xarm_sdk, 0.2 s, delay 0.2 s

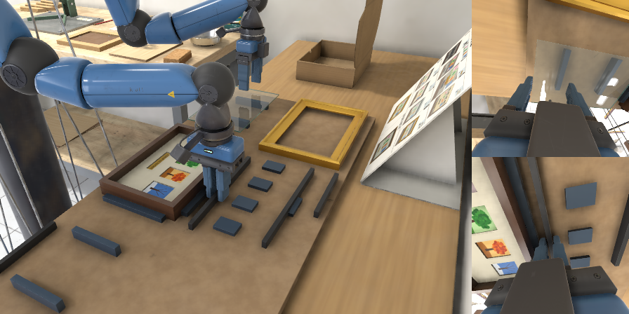R 562 -41 35, 0 0 -100, 100 1 0, 15. L 421 390 78, 0 -8 -100, 0 -100 8, 69. Base. Camera 885 -563 515, -40 74 -55, 88 47 -2
right.set_servo_cartesian([561.8, -41.2, 34.8, -179.9, 0.0, 90.7])
right.set_gripper_position(135)
left.set_servo_cartesian([421.5, 389.9, 78.3, 175.6, -0.1, -0.2])
left.set_gripper_position(624)
base.move(0.0, 0.0, 0.0)

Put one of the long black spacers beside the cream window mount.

right.set_servo_cartesian([561.7, -41.2, 35.1, -179.9, 0.0, 90.7])
right.set_gripper_position(53)
left.set_servo_cartesian([421.4, 389.9, 78.4, 175.6, -0.1, -0.2])
base.move(0.1, 0.0, 0.0)
